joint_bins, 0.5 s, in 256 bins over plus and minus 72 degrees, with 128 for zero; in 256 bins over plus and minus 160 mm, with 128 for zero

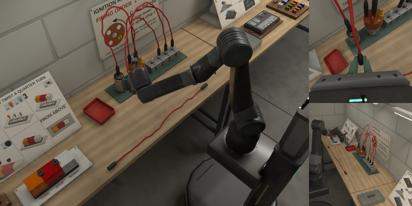R joints -50 26 90 -41 58 100, 521 277 152, 55 -20 -81, -47 -88 -10, 15. Torso joints 385. Base. Camera -219 813 1118, 47 -43 -77, -70 -72 -3

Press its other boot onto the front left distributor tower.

147 125 146 71 108 148 1 128 128 128 128
